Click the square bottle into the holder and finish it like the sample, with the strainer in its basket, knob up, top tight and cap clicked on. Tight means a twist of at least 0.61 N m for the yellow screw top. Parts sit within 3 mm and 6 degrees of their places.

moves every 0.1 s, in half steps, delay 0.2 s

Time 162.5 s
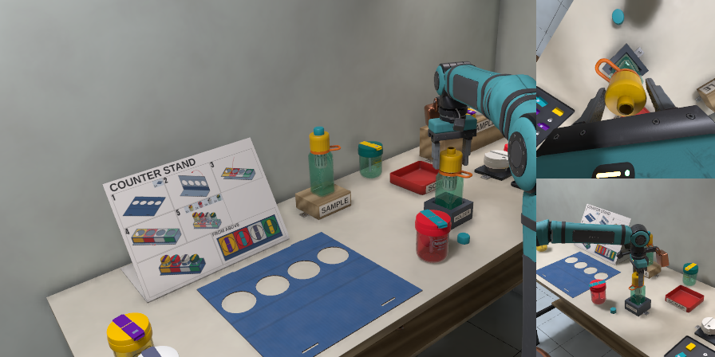C525 R610651565500600499402500480068

R500498498500360502500
R500498498500360500500
R500498498500366502500
R500496496500404500500
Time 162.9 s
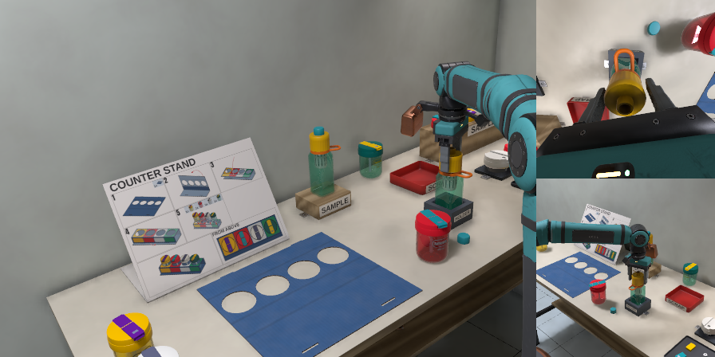C525 R610651565501600499446500416068

R500496496500446500500
hold
hold
R498498498
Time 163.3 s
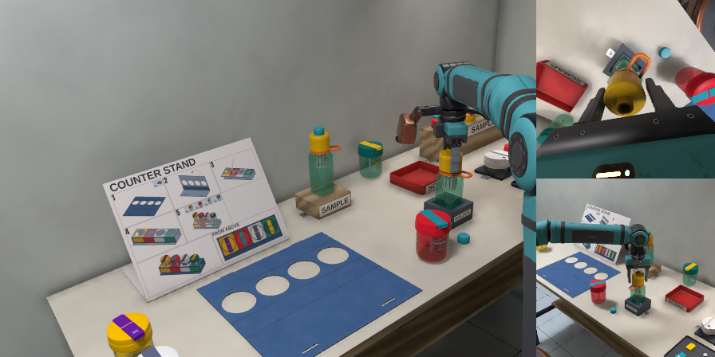C525 R610651565501600500495500400068

hold
hold
R500496498500500500477
hold
